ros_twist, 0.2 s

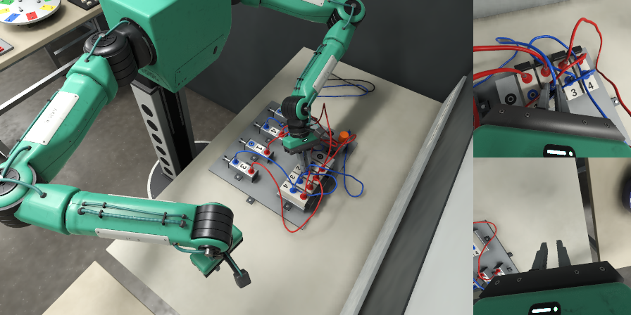R 567 -441 213, 1 1 -100, -12 -99 -1, 20. L 573 0 80, 49 -27 -83, -49 -87 0, 11. Base. Camera 731 -589 956, -35 45 -82, 80 60 -1

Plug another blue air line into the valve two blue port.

right_twist: {linear: {x: 0.000, y: 0.000, z: 0.000}, angular: {x: 0.00, y: 0.00, z: 0.00}}
right_gripper: {position: 0.020}
left_twist: {linear: {x: 0.000, y: 0.000, z: 0.015}, angular: {x: 0.00, y: 0.00, z: 0.00}}
left_gripper: {position: 0.000}
cmd_vel: {linear: {x: 0.000, y: 0.000}, angular: {z: 0.00}}
